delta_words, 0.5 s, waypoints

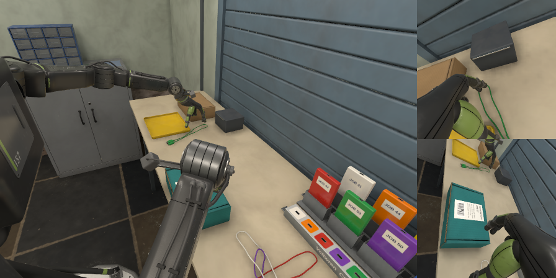R -1 415 372, 0 100 -1, 15 1 99, 83, tips 15 -2 125, 23 95 125, 6 96 125, -10 40 66, -21 39 59. L -55 541 981, 4 98 -18, -71 -10 -70, 96, tips 15 12 123, 24 -106 124, 7 -106 125, -10 -40 66, -22 -39 59. Base. Camera 592, 1 55 84, 100 -2 0

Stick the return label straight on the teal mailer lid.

R near 1 tipaway 0 close 1t500500500i500500500m500500500r500501498l499500500 L right 1 down 29 away 5 tipaway 0t500499500i500500500m500500500r500500499l500500500 B500500500
